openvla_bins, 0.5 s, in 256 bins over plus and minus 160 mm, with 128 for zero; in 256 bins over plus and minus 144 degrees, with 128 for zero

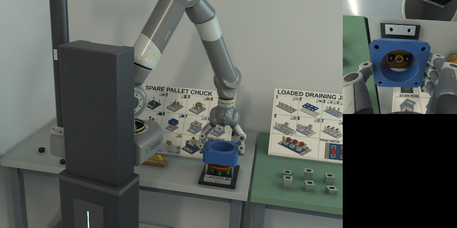R 197 132 1743, -4 94 33, -97 -12 21, 124, tips 0 -76 177, 30 71 178, 0 71 178, -30 71 178. Base. Camera 1575, 3 -94 -34

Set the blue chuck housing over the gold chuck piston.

129 130 128 128 128 128 183 128 128 128 128 128 128 128 128 128 128 128 128 128 128 128
